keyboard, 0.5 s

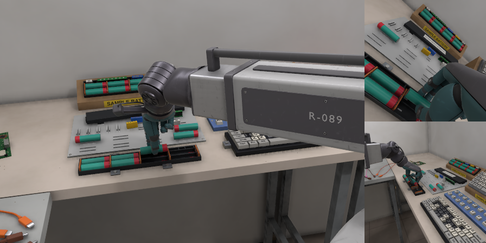R -85 471 819, 0 100 0, -16 0 99, 13, tips 15 34 122, 24 61 123, 6 62 123, -8 28 65, -17 31 57. Base. Camera 494, -2 44 90, 100 4 0

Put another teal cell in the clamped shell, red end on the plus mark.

> f8 s1 x13
